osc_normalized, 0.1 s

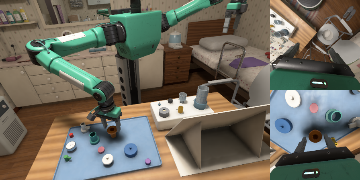R 452 -514 68, 0 0 -100, -87 -50 0, 64. L 597 212 414, 0 0 -100, 0 100 0, 110. Base. Camera 927 -697 579, -69 49 -53, 62 78 -8

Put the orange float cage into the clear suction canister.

[0.002, 0.002, -0.017, 0.000, 0.000, 0.000, -0.16, 0.000, 0.000, 0.000, 0.000, 0.000, 0.000, -1.00, 0.000, 0.000, 0.000]
